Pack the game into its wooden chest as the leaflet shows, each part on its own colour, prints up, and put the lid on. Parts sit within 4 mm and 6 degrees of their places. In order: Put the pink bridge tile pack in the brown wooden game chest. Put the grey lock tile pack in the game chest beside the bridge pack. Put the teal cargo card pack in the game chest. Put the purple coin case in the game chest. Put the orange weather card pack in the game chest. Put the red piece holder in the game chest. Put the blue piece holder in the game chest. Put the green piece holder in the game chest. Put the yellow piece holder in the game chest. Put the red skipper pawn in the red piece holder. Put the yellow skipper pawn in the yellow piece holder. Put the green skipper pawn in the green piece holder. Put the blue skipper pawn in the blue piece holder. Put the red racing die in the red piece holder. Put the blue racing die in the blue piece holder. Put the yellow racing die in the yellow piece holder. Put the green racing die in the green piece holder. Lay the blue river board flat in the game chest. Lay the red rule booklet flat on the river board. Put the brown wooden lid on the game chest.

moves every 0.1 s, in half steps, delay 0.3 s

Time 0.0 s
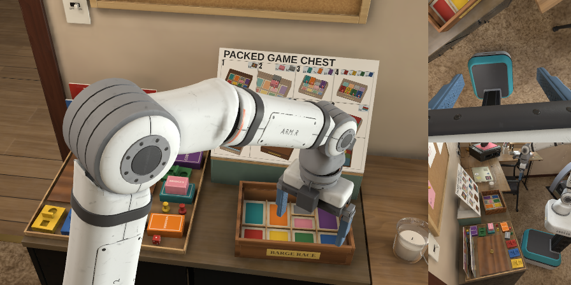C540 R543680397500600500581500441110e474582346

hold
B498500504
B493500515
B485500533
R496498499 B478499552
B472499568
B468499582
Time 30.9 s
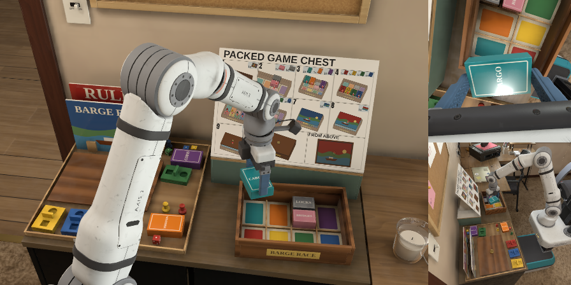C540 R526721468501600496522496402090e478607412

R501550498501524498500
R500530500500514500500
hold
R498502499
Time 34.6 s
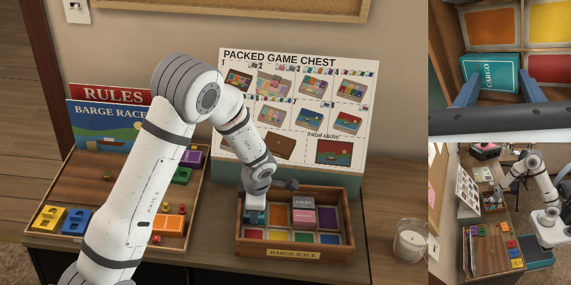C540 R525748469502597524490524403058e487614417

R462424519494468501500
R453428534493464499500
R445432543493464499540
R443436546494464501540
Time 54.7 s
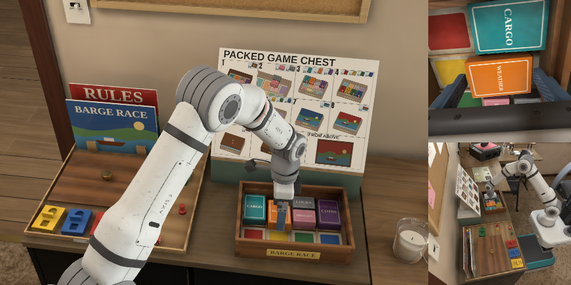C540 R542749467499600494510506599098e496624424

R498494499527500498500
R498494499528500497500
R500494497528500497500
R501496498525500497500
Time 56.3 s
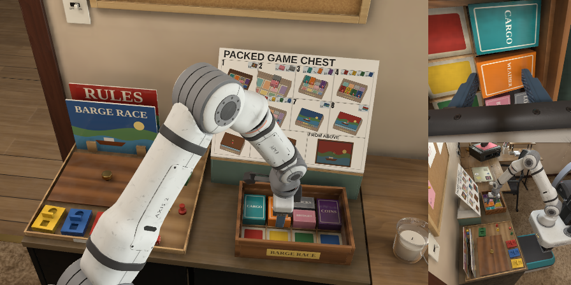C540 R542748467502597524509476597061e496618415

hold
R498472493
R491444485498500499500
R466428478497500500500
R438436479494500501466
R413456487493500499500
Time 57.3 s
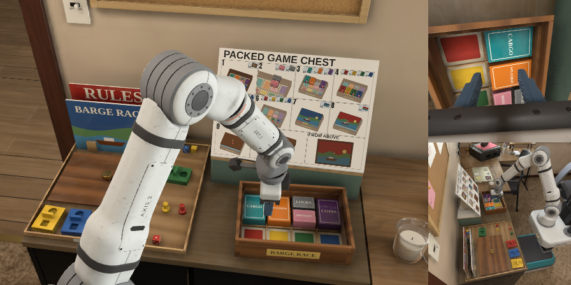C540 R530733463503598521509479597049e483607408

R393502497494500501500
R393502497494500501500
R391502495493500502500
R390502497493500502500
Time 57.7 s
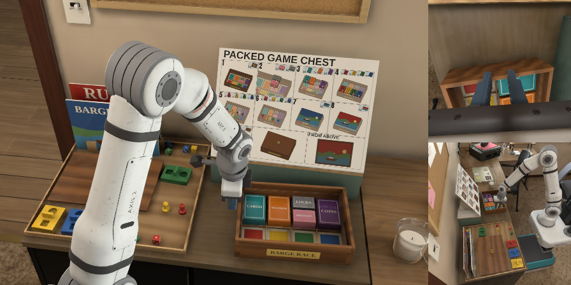C540 R507733463502599516510484598023e471602406

R392502498493500502500
R392500498
R391502495495500503500
R391502495493500502500
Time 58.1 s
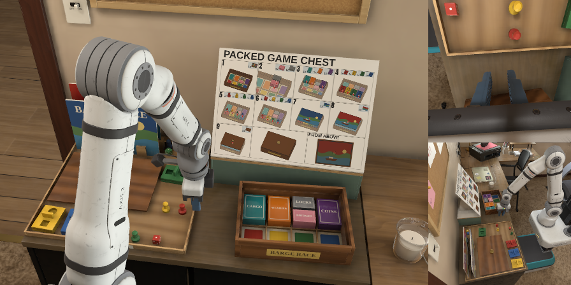C540 R485733462502599511510488599023e460600405

R392502498493498502500
R392500498493498502500
R392502498493500502500
R392504498
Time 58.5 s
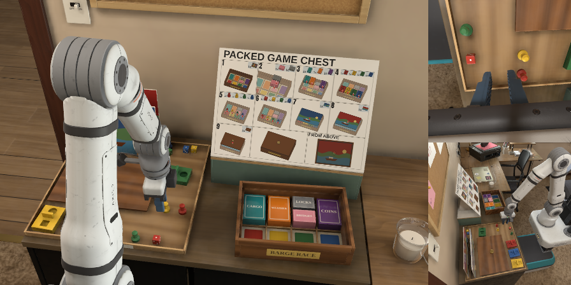C540 R462733462502600507510493599023e451599405

R396508499496500502500
R417516498493500502500
R442524500
R469518501
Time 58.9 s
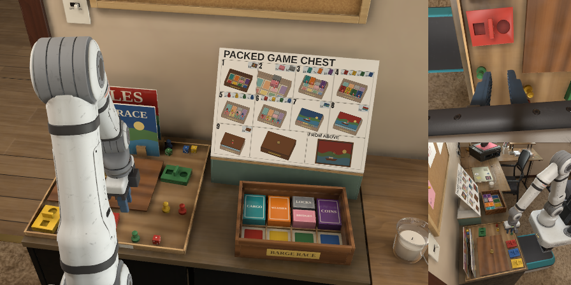C540 R439734462502600503510497599023e442599406

hold
hold
hold
hold
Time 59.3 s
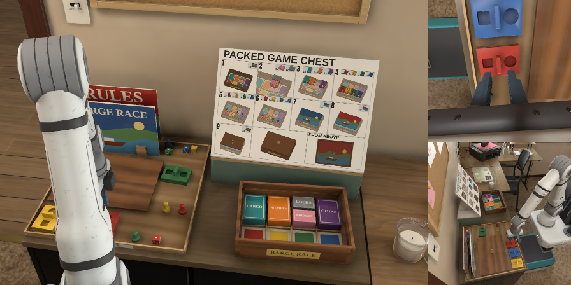C540 R426738462501600500510500600023e436601411

hold
R500516500
R500534500499500502500
R500544500
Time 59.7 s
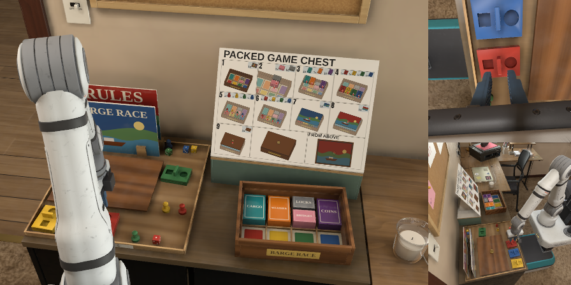C540 R426738462501600500510500600023e437601411

R500542500500502503500
R500536500
R500526500
R500514500
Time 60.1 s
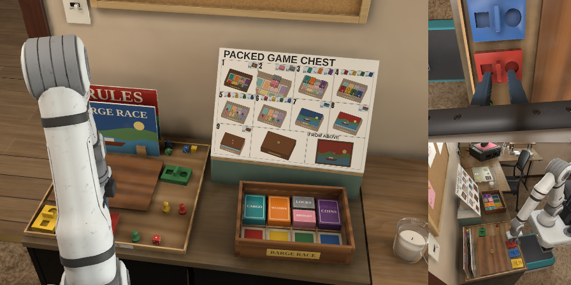C540 R426745462500600499510501600023e436604416

hold
hold
R500498500500500500477
hold
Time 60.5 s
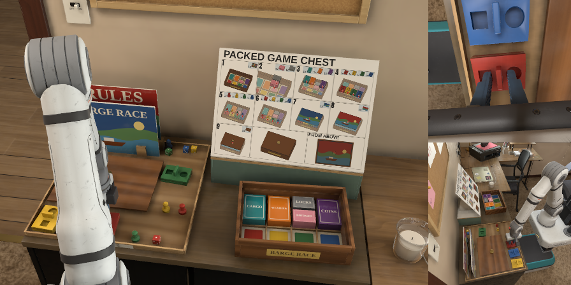C540 R426750462499600500511500599023e435607422

hold
hold
hold
hold
R500496500
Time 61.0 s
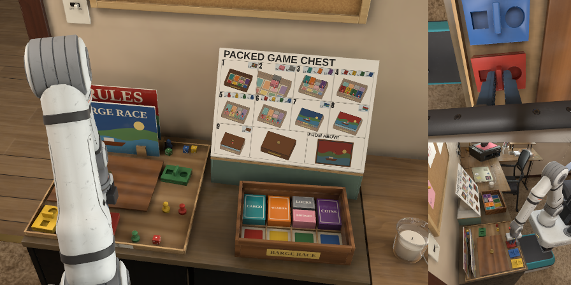C540 R426749462499600500511500599008e435607421

R500474500
R500448500
R504420498
R511404499
R530400498
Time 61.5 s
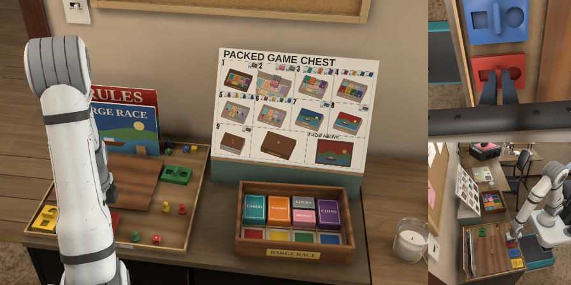C540 R426747462499600500511500599007e435606420

R551410494
R576436494
R595464494
R606486492
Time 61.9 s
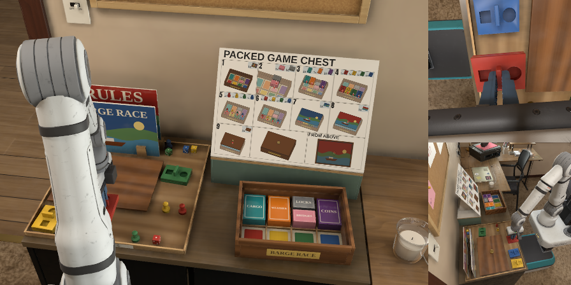C540 R429729462499600500511500599007e440598403

R610496490
R611500492
R611502492
R611502492
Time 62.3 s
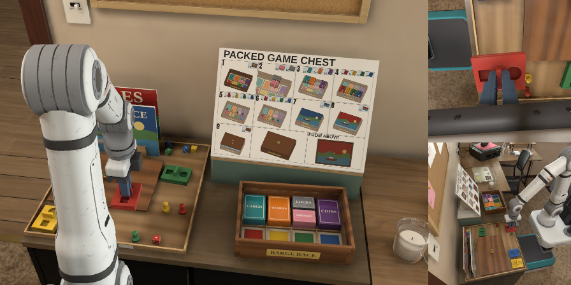C540 R447719460498600500511500599007e446595393

R611502492
R611502492
R611502492
R611502492
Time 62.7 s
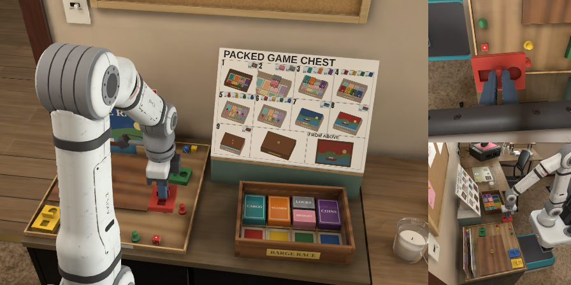C540 R470719457498600500511500599007e452596393

R611502492
R611504492
R610508493
R603526493
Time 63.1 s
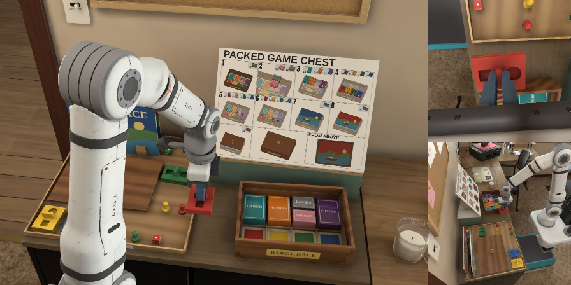C540 R493719455498600500511500599007e460597396

R592550494
R568576495
R541588497
R518578499
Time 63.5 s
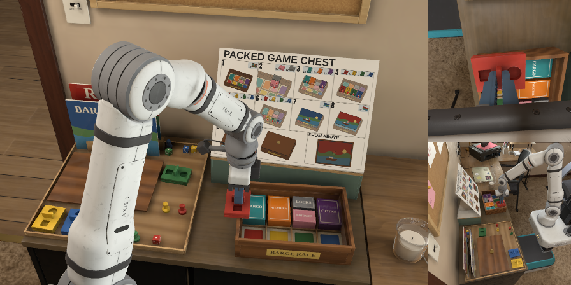C540 R516721453498600500511500599007e470601401

R507556501
R500530500
R500510500
hold
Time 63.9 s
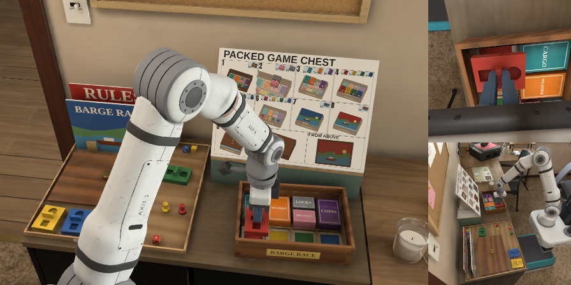C540 R526737452499600500511501599007e483608409

hold
R492512494500498500500
R484526488
R487530490
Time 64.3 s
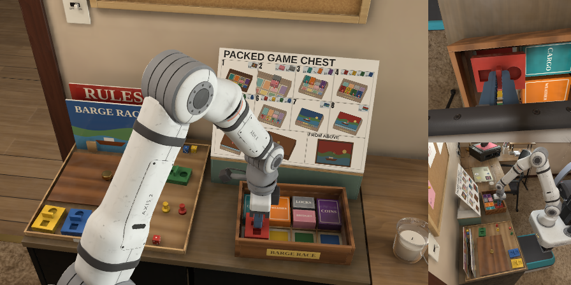C540 R526741452499600500511500599007e485610411

R495526496
R500522500
R500518500
hold
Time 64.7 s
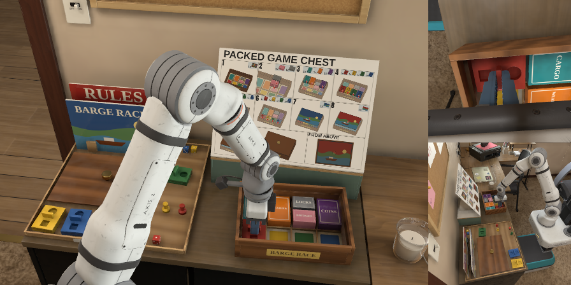C540 R524746450499600500510500600007e485611412

hold
hold
R500500500
hold
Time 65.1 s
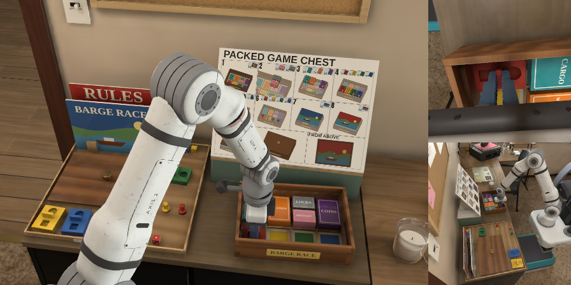C540 R524749450499600500510500600007e487613414

R500502500
R500504500500500500510
R500504500500500500508
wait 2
R501494498
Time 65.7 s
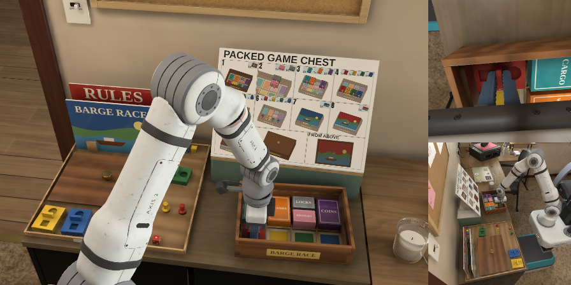C540 R524749450499600500510500600014e488613414

R498470499
R493442499
R470426502
R444426506
R416448510
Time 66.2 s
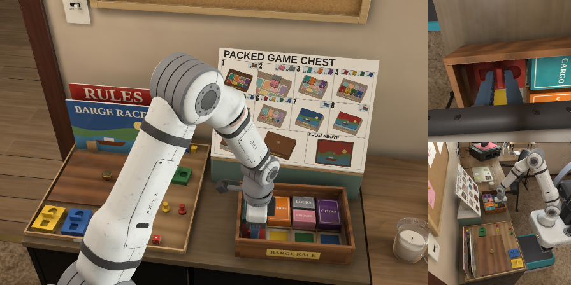C540 R524747450499600500510500600015e487612413

R397474510500500500508
R392494511
R390500512
R389502511
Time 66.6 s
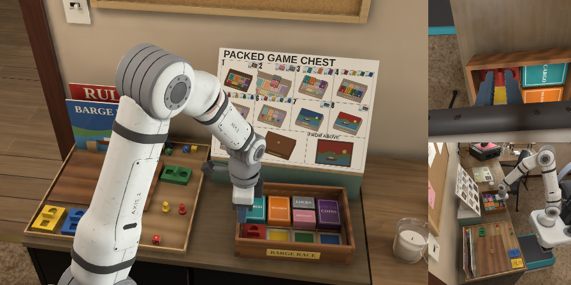C540 R513733452500600500510500600015e474603406

R389502511502502501500
R389504511
R389504511
R388502513
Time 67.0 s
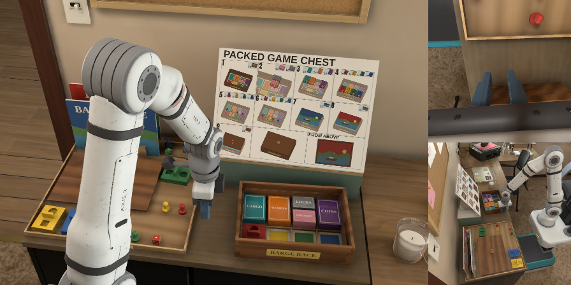C540 R490732455500600500510500600023e463600404

R388502513
R388502513
R388502513
R388502513
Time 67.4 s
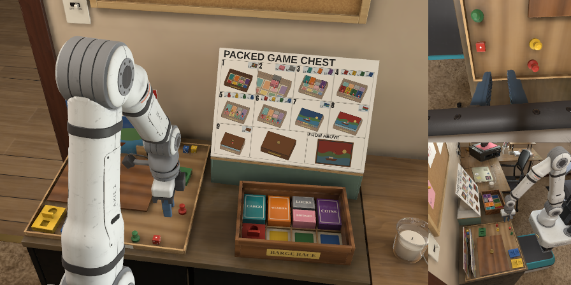C540 R467733457501600500511500599023e453599404

R388504513
R389504514499502502500
R390502512
R390504512
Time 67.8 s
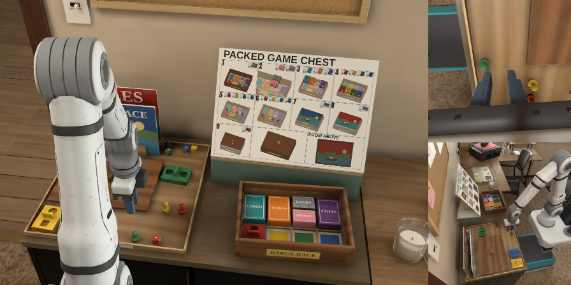C540 R443733460501600500511500599023e444599405

R393508512502500501500
R413518510
R438524507
R468520505
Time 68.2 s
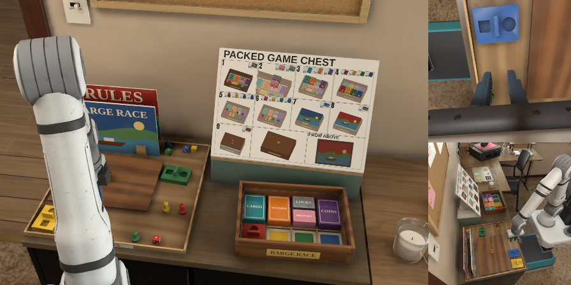C540 R421734463501600500512500599023e435601409

hold
hold
hold
hold
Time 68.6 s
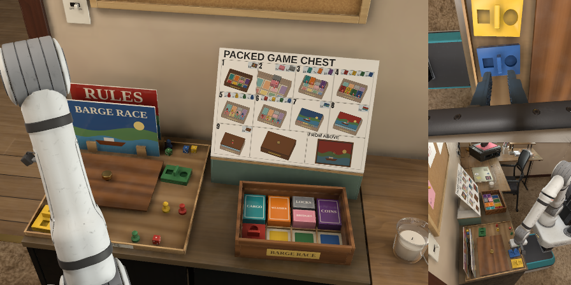C540 R407738465501600500511499599023e428604413

R500516500
R500532500499502502500
R497544500
R500542500
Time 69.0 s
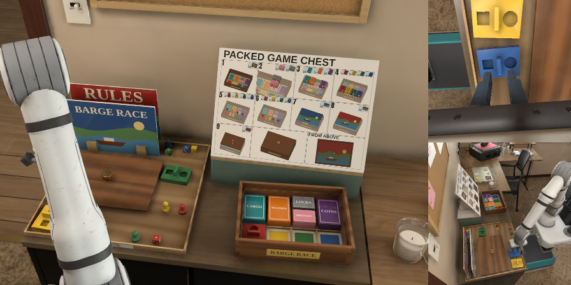C540 R407738465500600501511499599023e428604414

R500536500
R500526500
R500514500
hold
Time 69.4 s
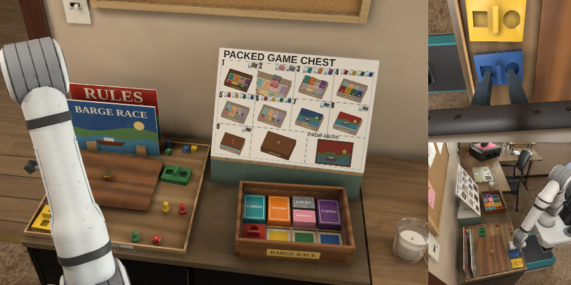C540 R407746465500600500512500599023e425608420

hold
R500500500500500500477
hold
hold
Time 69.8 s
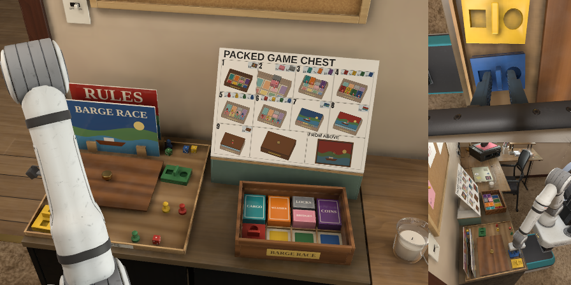C540 R407749465500600500512500599023e424609422

hold
hold
hold
R500494500
R500474500
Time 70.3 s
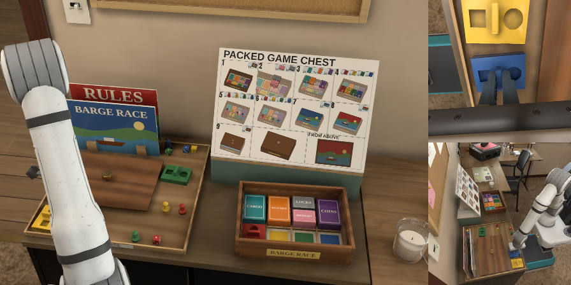C540 R407750465500600500512500599008e424609422

R501448498
R504420498
R510402497
R528402497
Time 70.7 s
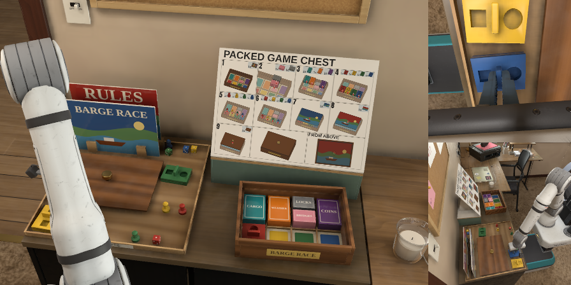C540 R407748465500600500512500599007e425608421

R552412496
R577440493
R596468492
R607492491
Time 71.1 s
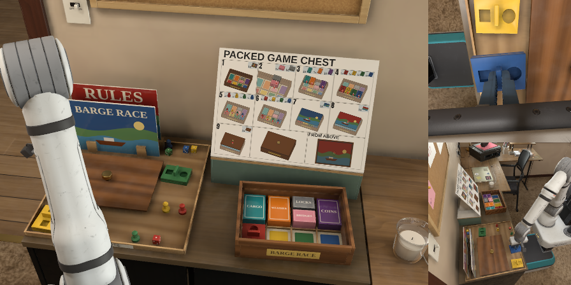C540 R409729464500600500512500599007e432600407

R610504490
R610508490
R610508490
R610508490
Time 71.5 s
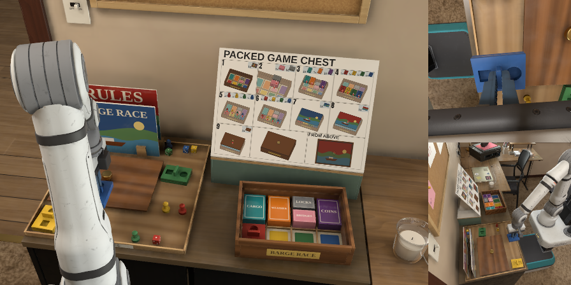C540 R428721463499600500512500599007e441596397

R610508490501498498500
R611508492
R611508492
R610508490
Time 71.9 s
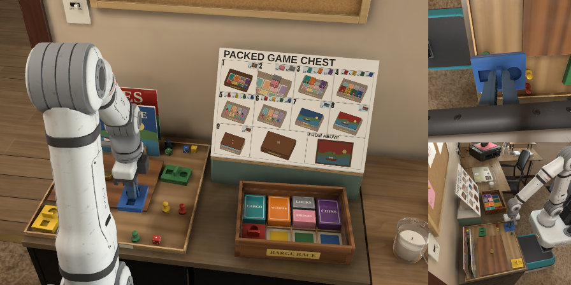C540 R451722460499600500512500599007e447596396

R610508490
R611508492
R610508493
R610508490
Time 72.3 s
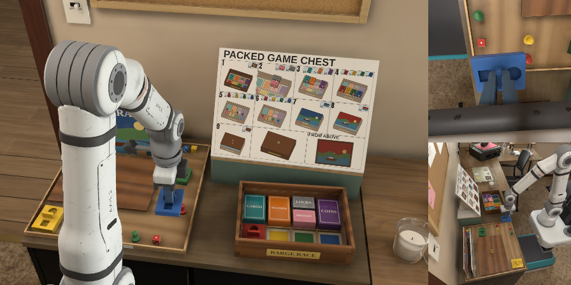C540 R474723457499600500511500599007e454597397

R610506490
R611508492
R611508492
R611508492
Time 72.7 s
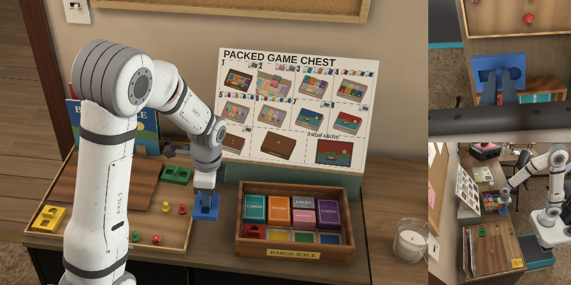C540 R497725455499600500511500599007e463599400

R611508492
R611508492
R611508492498498499500
R610508490
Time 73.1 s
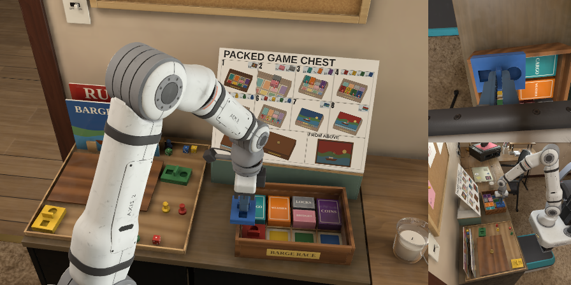C540 R519726453499600500511500599007e474603403

R610508490
R609510492
R606514492
R595532494
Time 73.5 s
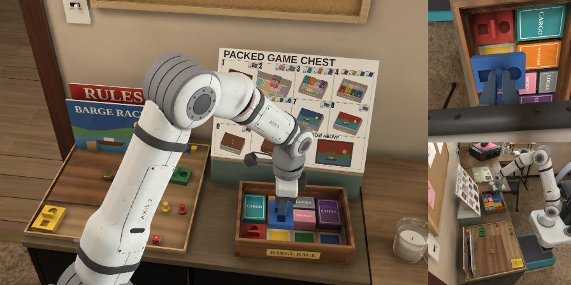C540 R543728450499600500511500599007e487609406

R577550493
R548554495
R521544499
R504524501
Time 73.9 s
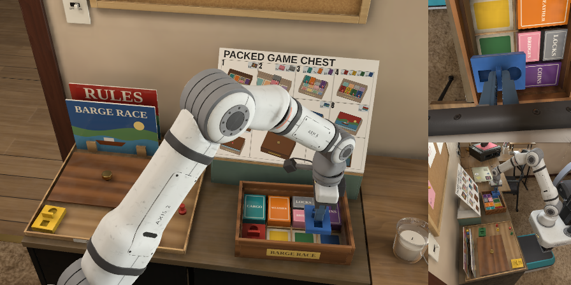C540 R564731448499600500511500599007e501618408

R500510500
hold
hold
R508512493
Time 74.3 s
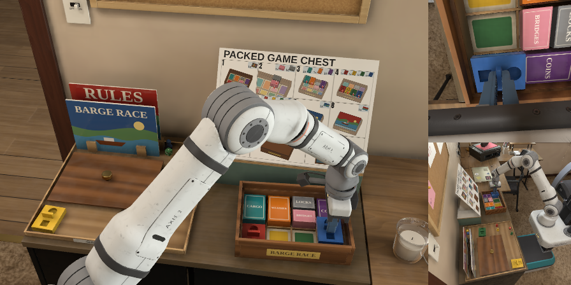C540 R571741447499600500511500599007e508625410

R514526488
R512532489
R502528497
R500522500
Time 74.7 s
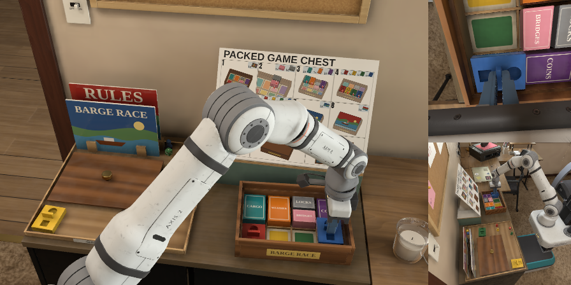C540 R571742447499600500511500599007e509625410

R500518500
R500510500
hold
hold
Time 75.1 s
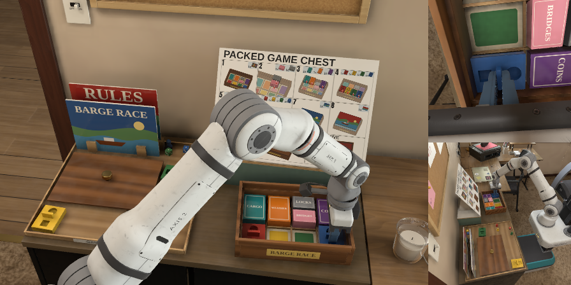C540 R573748445499600500511500599007e512628410

hold
R500502500
R500504500500500500510
R500504500500500500508
hold
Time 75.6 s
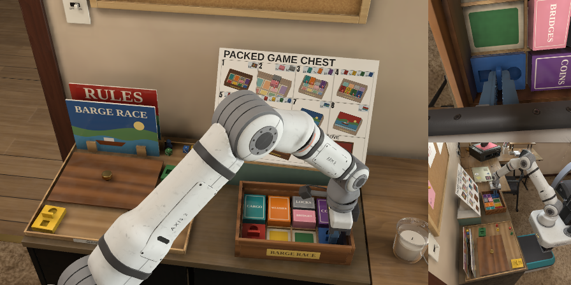C540 R573749445499600500511500599007e512629411

hold
R500494500
R500470500
R496442502
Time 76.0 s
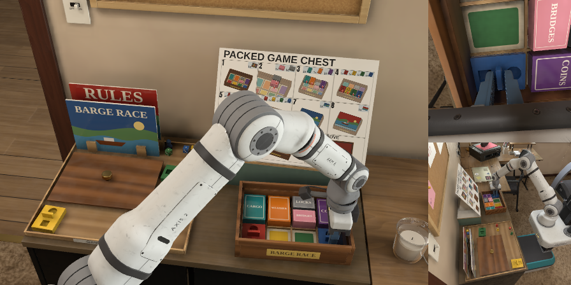C540 R573750445499600500511500599015e512629411

R477426513501508498500
R456428526500518500500
R436448539500530500500
R425472545500536500508
